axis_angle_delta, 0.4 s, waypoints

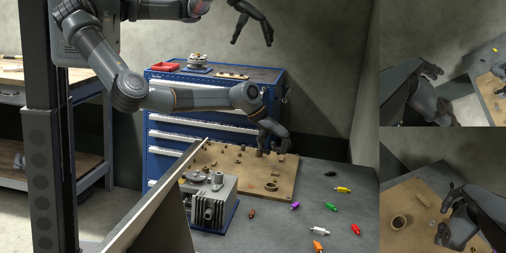R 697 -193 35, 0 0 -100, 100 -4 0, 8, tips 17 29 108, 25 64 109, 6 44 75, -13 40 67. L 607 -12 362, 0 0 -100, -100 0 0, 96, tips 17 13 122, 29 -106 123, 6 -107 125, -18 -107 121. Base. Camera 523 -1417 522, -7 95 -32, 99 9 4

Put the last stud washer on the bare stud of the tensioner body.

right position: 0.2 0.3 -3.7; rotation: 0.29 -0.26 0.92 1.1; gripper: 0.8; thumb: 0.0 -0.1 0.0; index: 0.0 0.0 0.0; middle: 0.0 0.0 0.1; ring: 0.0 0.0 0.0
left position: 0.0 0.0 0.0
base: 0.0 0.0 0.0
